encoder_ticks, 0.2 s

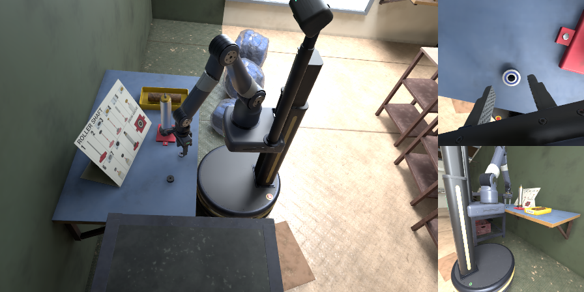R joints -29 39 104 0 37 0, 395 185 772, 0 -1 -100, 48 -88 0, 53. Torso joints 428. Base. Camera 402 1119 1938, -13 -63 -77, -99 7 11
1717,2496,3233,2044,2467,2053,53,428,0,0,2048

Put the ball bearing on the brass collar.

1718,2509,3233,2043,2453,2053,53,428,0,0,2048
